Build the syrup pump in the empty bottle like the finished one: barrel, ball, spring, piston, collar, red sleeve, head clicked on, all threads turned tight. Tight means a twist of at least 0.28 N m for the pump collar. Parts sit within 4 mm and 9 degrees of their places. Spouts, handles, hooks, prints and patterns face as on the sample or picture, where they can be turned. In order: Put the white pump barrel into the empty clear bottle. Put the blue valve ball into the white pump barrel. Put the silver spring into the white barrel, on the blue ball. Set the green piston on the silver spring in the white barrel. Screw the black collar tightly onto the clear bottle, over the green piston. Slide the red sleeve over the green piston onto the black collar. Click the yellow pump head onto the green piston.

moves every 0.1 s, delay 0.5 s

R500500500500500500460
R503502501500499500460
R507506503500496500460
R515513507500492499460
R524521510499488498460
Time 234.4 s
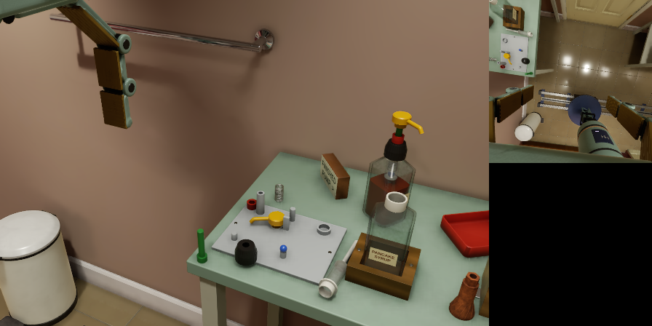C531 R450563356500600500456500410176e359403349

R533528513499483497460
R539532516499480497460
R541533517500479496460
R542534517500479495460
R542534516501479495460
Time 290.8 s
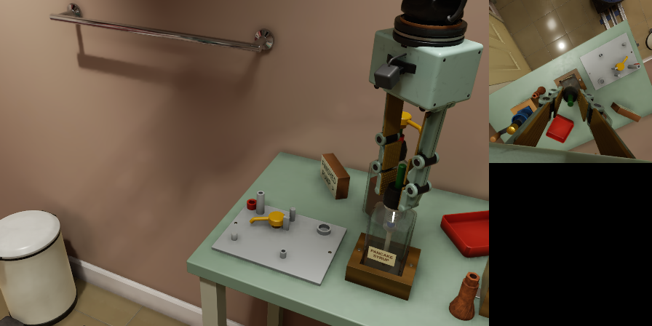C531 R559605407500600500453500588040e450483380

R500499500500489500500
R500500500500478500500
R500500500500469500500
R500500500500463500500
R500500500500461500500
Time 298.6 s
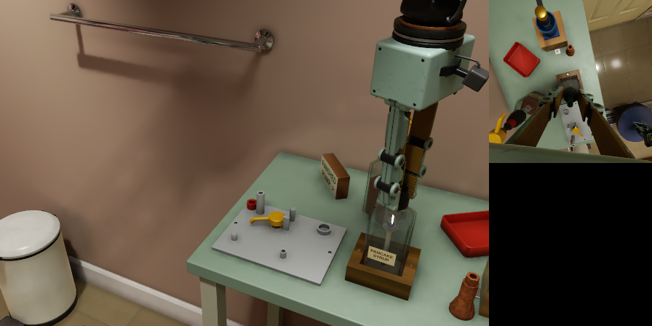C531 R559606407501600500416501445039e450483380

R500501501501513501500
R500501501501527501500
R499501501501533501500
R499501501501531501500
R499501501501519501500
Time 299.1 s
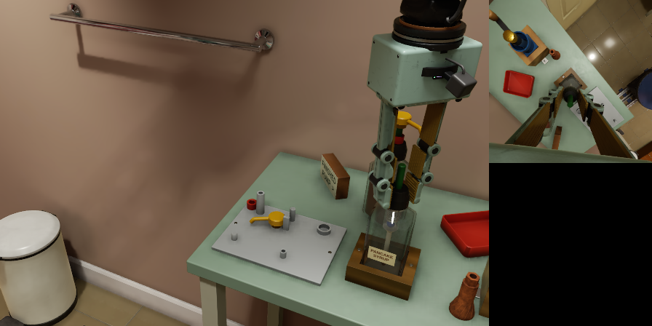C531 R559606407501600500403501474039e450483380

hold
hold
R500501501501500501500
hold
hold
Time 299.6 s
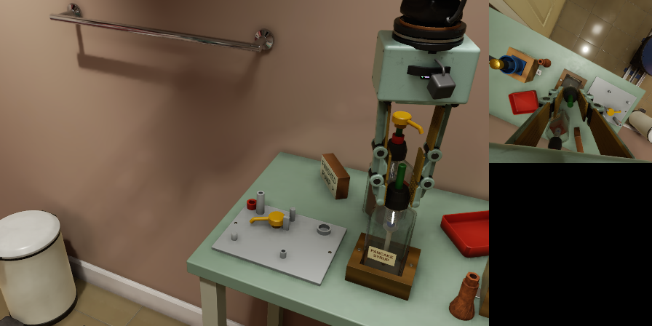C531 R559606407501600499402501521039e450483380

R499501501501513501500
R499501501501527501500
R499501501501533501500
R500501501501531501500
R500501501502519501500
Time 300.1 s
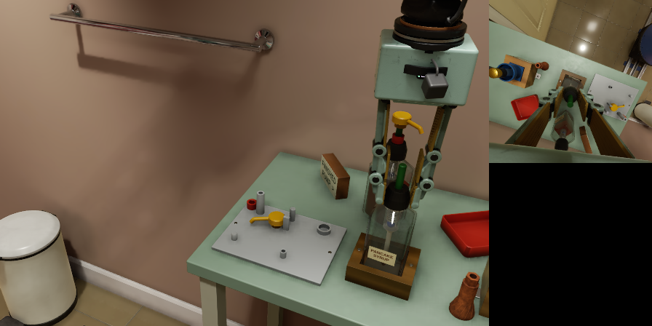C531 R559606407500600499403501524039e450483380

R500501501502506500500
hold
hold
R500500501501511501500
R500500501501523501500
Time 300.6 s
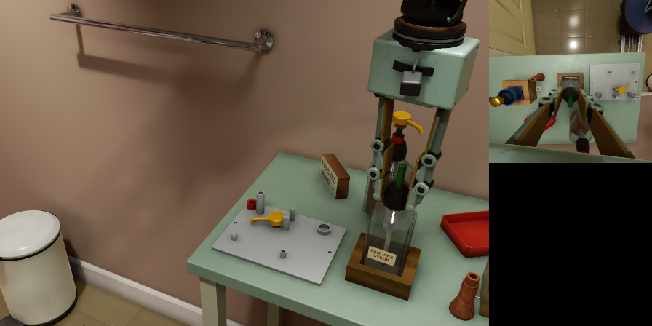C531 R559606407500600499425501566039e450484380

R500500501501527500500
R500500501501525500500
R500500501502516500500
hold
hold
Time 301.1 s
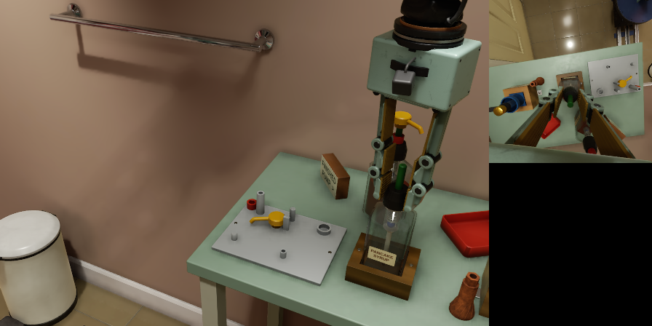C531 R559606407500600499434501575039e450483380

hold
R500500501501499500513
hold
hold
hold
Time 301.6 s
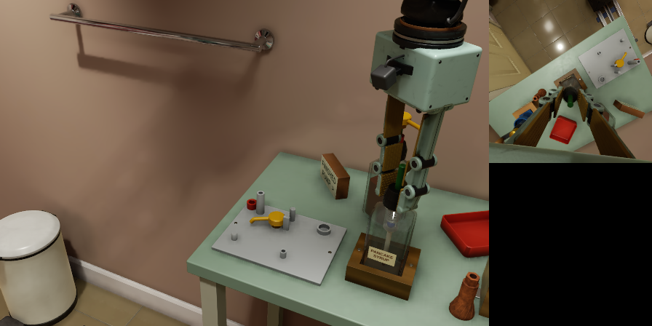C531 R559606407500600499460501591039e450483380

hold
hold
R500500500500496501500
R500500500500488500500
R501501500500479500500
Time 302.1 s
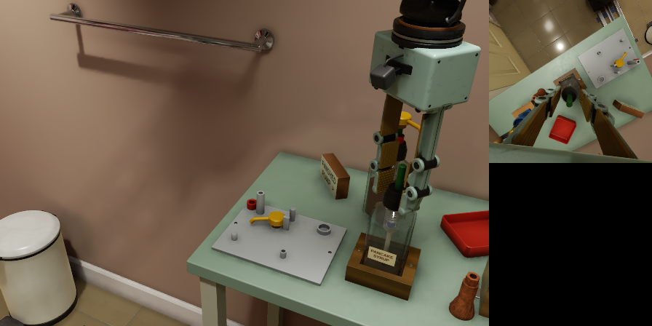C531 R558606407500600500459500591053e450483380

R500499500500473500500
R501500500500470500500
R500500500500469500500
R500500500500469500500
R500500500500469500500
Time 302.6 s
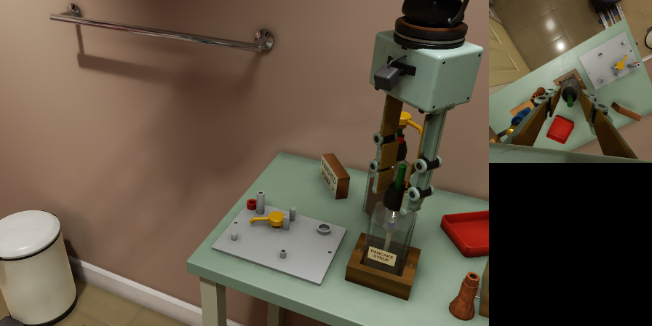C531 R559606407500600500448500586053e450483380

R500500500500472500500
R500500500500477500500
R500501500500484500500
R500500500500492500500
hold
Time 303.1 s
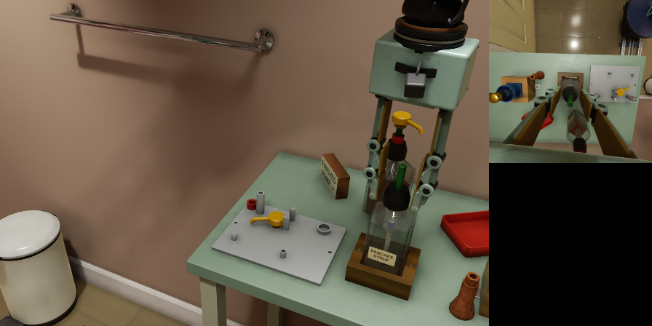C531 R559606407500600500410500544053e450483380

hold
R500500500500501500480
hold
hold
hold
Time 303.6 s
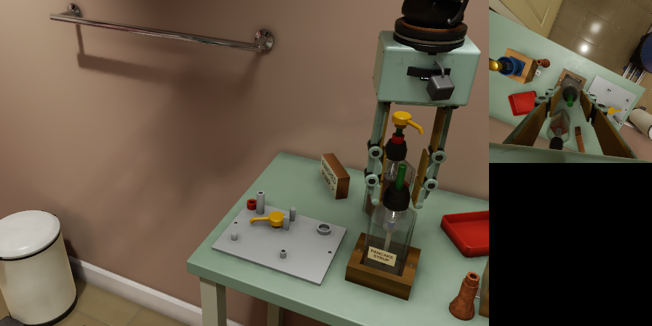C531 R559606407500600500401500514053e450483380

hold
hold
hold
R500500500500500500490
hold
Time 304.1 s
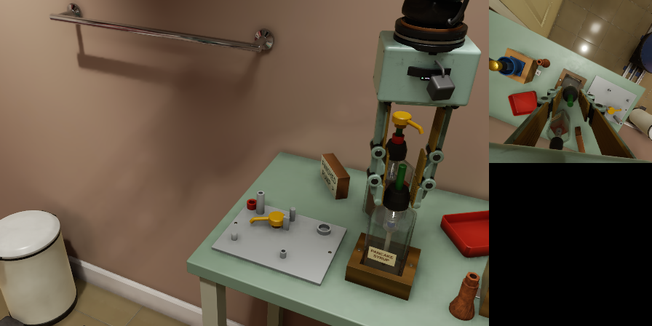C531 R559606407500600500401500515040e450484380

hold
hold
hold
R499500500500514500500
R499500500500528500500
R500500501500533500500
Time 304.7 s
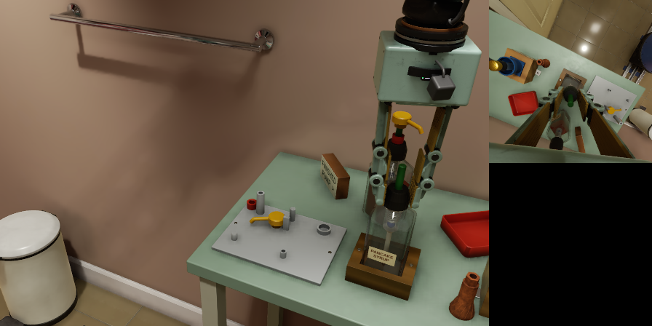C531 R559606407500600500401500515040e450484380

R500500501500531500500
R500500500501519500500
hold
hold
R500500501500501500500
hold
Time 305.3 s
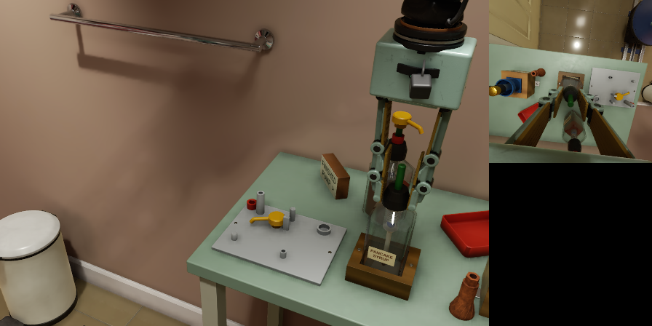C531 R559606407500600500417500556040e450484380

hold
R500500500500515500500
R500500500500529500500
R499500500500535500500
R499500500501534500500
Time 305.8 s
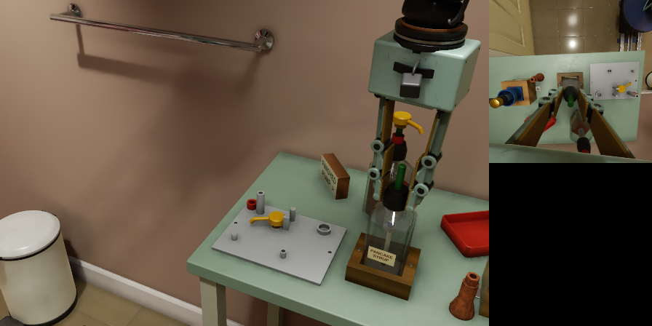C531 R559606407500600500420500560040e450483380

R499500501501523500500
hold
hold
hold
R499500501500505501516
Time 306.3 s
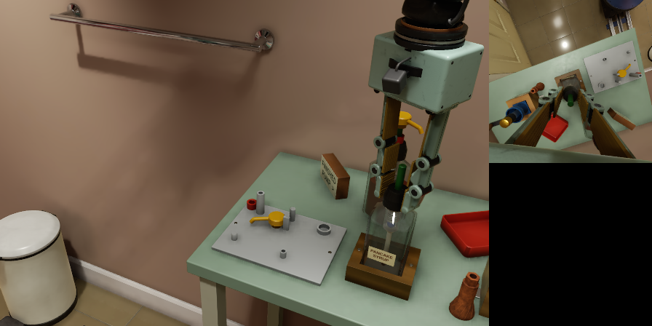C531 R559606407500600500451500587040e450483380

hold
hold
hold
hold
hold
hold
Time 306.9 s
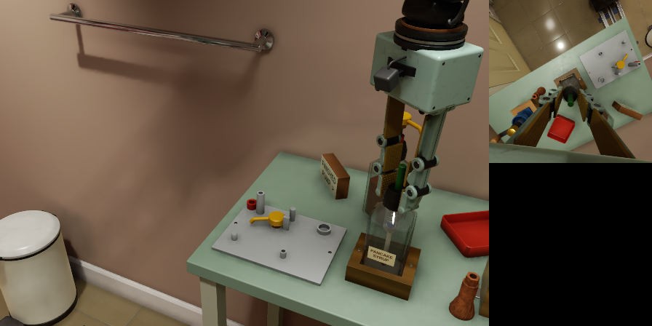C531 R559606407500600500456500590041e450484380

hold
R500494499500497500500
R500486499500494500500
R500473500500489500500
R499464501500484500482
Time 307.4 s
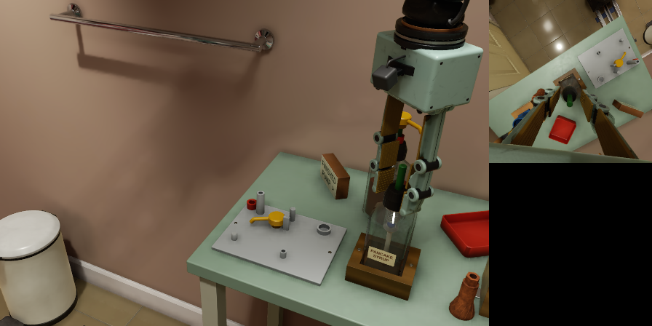C531 R559606407500600500459500591056e450484380

R492457506500479500500
R483458513500476500500
R472478523500475500500
R464501530499475501500
R460518533499475501500
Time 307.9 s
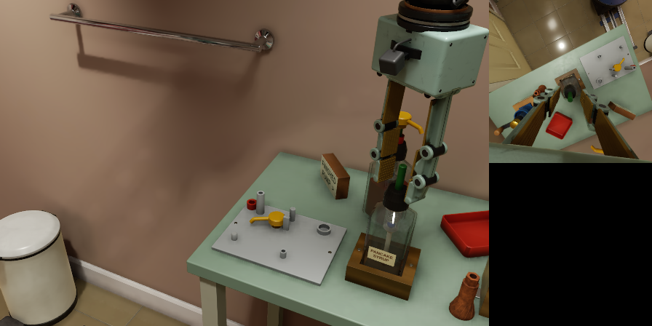C531 R559596407500600500445500584056e448480379

R459522533500475501500
R460522531500476501500
R461522531500476501500
R461522532500476502500
R461523532501475502500
